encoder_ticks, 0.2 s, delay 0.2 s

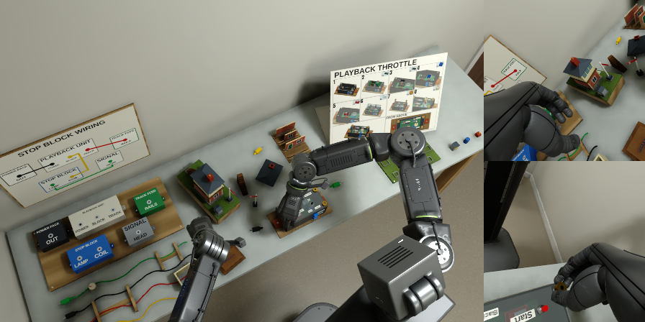R joints 98 44 -109 106 128 -59 -73, 417 -92 934, 0 0 -100, -49 87 0, 8, tips 12 28 105, 19 48 105, 5 51 105, -9 36 47, -18 35 42. L joints 134 54 -123 120 86 -54 48, 498 172 1082, 1 0 -100, -94 34 -1, 24, tips 13 -21 104, 20 -57 105, 5 -58 105, -8 -34 55, -18 -33 50. Torso joints 701. Base. Camera 130 383 2256, 36 -33 -87, -64 -76 2
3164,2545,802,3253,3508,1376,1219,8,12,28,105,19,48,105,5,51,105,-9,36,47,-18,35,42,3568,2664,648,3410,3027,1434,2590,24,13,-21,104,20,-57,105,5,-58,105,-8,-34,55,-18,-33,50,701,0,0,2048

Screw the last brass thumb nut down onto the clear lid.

3173,2547,809,3256,3513,1367,1226,0,14,41,101,19,43,103,5,45,102,-9,36,46,-18,34,43,3568,2665,648,3410,3027,1434,2590,24,13,-21,104,20,-57,105,5,-57,105,-8,-34,55,-17,-33,49,701,0,0,2048
